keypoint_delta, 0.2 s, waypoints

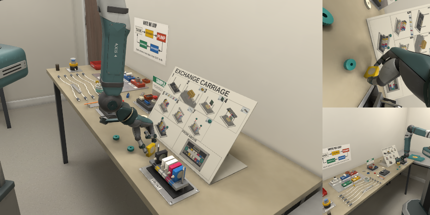R -7 513 761, 36 89 -28, 61 0 79, 23, tips 14 19 124, 15 70 125, 6 44 65. Base. Camera 541, 3 42 91, 100 -7 0

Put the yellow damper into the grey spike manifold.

R500490499509500513491500491t501507499i501493498m500500500 B500500500
